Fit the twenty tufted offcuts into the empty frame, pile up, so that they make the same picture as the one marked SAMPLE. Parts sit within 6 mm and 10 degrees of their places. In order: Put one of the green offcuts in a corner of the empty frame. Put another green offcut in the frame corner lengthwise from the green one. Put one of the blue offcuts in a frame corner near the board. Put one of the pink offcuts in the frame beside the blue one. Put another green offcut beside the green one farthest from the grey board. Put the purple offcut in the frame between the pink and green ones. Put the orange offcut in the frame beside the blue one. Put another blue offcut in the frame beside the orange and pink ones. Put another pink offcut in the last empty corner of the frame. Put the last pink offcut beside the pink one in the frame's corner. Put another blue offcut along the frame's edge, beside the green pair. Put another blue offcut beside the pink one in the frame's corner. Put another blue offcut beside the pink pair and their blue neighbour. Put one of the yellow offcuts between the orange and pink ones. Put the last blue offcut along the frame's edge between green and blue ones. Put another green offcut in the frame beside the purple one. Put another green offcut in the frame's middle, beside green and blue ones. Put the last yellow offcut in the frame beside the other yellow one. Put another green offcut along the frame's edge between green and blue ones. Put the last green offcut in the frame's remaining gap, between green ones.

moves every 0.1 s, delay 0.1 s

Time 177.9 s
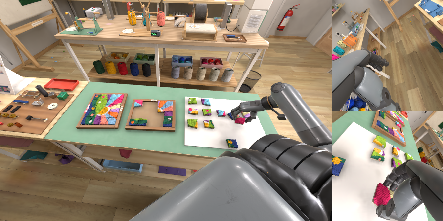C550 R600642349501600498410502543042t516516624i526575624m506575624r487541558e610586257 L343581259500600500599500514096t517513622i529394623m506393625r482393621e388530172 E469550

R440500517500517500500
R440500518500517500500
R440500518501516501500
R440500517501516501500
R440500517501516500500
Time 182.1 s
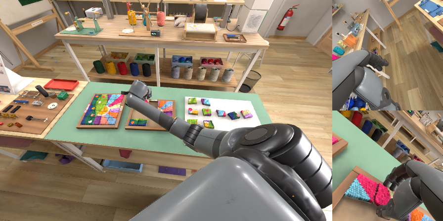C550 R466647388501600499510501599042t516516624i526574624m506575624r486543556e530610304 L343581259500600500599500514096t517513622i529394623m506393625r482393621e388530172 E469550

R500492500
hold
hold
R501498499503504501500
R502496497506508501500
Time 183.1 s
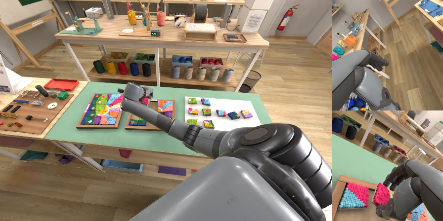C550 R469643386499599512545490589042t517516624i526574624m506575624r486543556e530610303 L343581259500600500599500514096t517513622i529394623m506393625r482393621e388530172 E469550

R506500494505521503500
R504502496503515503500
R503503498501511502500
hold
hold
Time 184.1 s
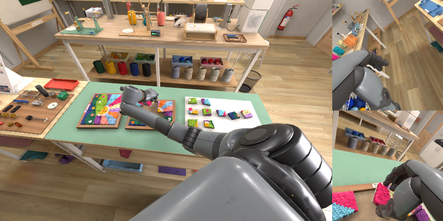C550 R476642382500598520568485572042t517516624i526574624m506575624r486543556e529611301 L343581259500600500599500514096t517513622i529394623m506393625r482393621e388530172 E469550

R550500487502488496500
R556500485501486496500e566509478
R559500484501486496500e569501475
R559500484502486496500e568494471
R558500484502485495500
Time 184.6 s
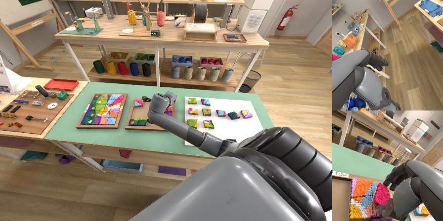C550 R505642375501597524547479586042t517516624i526574624m506575624r486543556e561617290 L343581259500600500599500514096t517513622i529394623m506393625r482393621e388530172 E469550

R558500484502485495500t500512498i500495500
R559500484502486495500
R559501484501486495500
R559501485501486495500e552456462
R558500484501486495500e545451461
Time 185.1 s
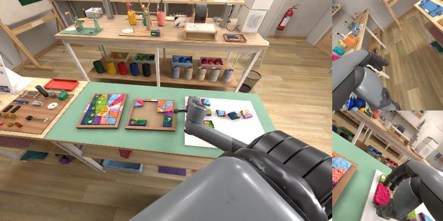C550 R538642366502596527519473594042t517516623i526575625m506575625r486543556e596604270 L343581259500600500599500514096t517513622i529394623m506393625r482393621e388530172 E469550

R558500484502486495500e536450459
R559501484502486495500
R559502484501486494500
R559501484501486494500
R559501484502486495500
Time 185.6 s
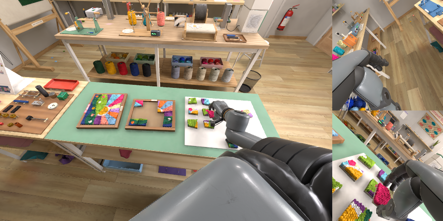C550 R571642358504595531490470595042t517516623i526575625m506575625r486543556e614577249 L343581259500600500599500514096t517513622i529394623m506393625r482393621e388530172 E469550

R556501485501487495500
R540500489501491496500
R524500494501494498500
R517500497500496498500e497502491
R516500497500497498500e495506489
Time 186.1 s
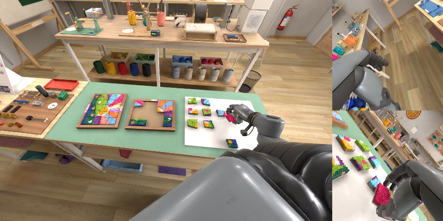C550 R594641352505594534470469590042t517516623i526575625m506575625r486543556e615566237 L343581259500600500599500514096t517513622i529394623m506393625r482393621e388530172 E469550

R515501495500497498500e495505489
R515501495500497498500e495505491
R515501496500497498500e496504492
R517501495500496498500e496505493
R521501494500495497500e497503494
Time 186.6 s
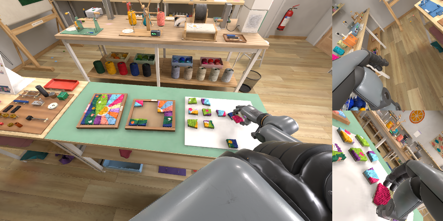C550 R603642350506594534464470588042t517516623i526575625m506575625r486543556e612568232 L343581259500600500599500514096t517513622i529394623m506393625r482393621e388530172 E469550

R523501493500494497500e498501497
R525501493500494497500e498503498
R525501494500494498500e494515497
R530502492500492497500e487531497
R536503490501491496500e482540500
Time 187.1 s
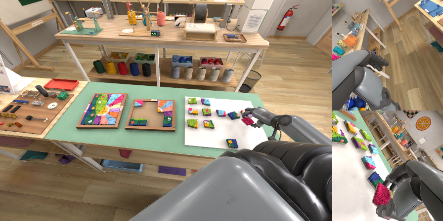C550 R616642346506593535452472583042t517516623i526575625m506575625r486543556e610572230 L343581259500600500599500514096t517513622i529394623m506393625r482393621e388530172 E469550

R533505491501492496500e484536506
R524507493500494497500e492521509
R513505496
R505502499499499499500
hold
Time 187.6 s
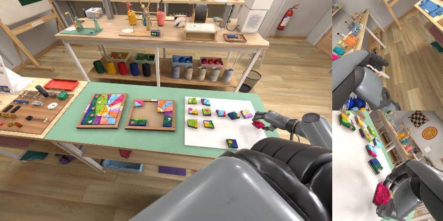C550 R629645342506593537442473577042t517516623i526575625m506575625r486543556e604586231 L343581259500600500599500514096t517513622i529394623m506393625r482393621e388530172 E469550

hold
R500507500
R500515501
R500516501
R501512500
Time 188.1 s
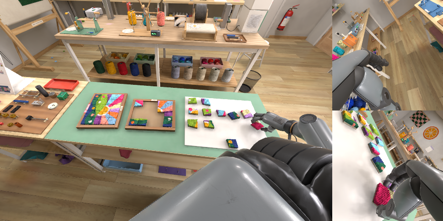C550 R629649343506593537442474577042t517516623i526575625m506575625r486543556e604588233 L343581259500600500599500514096t517513622i529394623m506393625r482393621e388530172 E469550

R500508500
R500507499t503509499i500494499m500492498
R501507499
R501506499
hold
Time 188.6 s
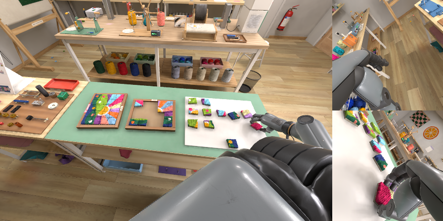C550 R630651344507593537442474577042t516518623i526576625m506577625r486543556e604589234 L343581259500600500599500514096t517513622i529394623m506393625r482393621e388530173 E469550

hold
R500504498498500501500t502506499i500495499m500493498
R500504499495500501500t501502500i500498500m500498500
R500504499493500501500t500499500i500501500m500501500
R500503499493500501500t500499500i500501500m500501500
